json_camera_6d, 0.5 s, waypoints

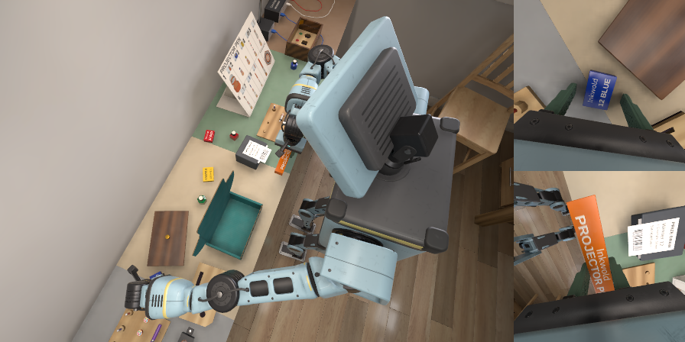R 127 -76 1044, -4 38 92, -93 -36 11, 34. L -391 445 973, -8 27 96, 89 -42 19, 80. Base. Camera 1098, 3 -37 -93
{"right": {"position": [0.127, -0.076, 1.044], "rotation": [-0.378, 0.851, -0.366, -0.925, -0.363, 0.112], "gripper": 0.034}, "left": {"position": [-0.391, 0.445, 0.973], "rotation": [-0.456, -0.866, 0.204, 0.886, -0.421, 0.193], "gripper": 0.080}, "base": [0.000, 0.000, 0.000]}

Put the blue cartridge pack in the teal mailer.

{"right": {"position": [0.127, -0.076, 1.044], "rotation": [-0.378, 0.851, -0.365, -0.925, -0.363, 0.112], "gripper": 0.020}, "left": {"position": [-0.391, 0.445, 0.973], "rotation": [-0.456, -0.866, 0.205, 0.886, -0.421, 0.192], "gripper": 0.032}, "base": [0.000, 0.000, 0.000]}
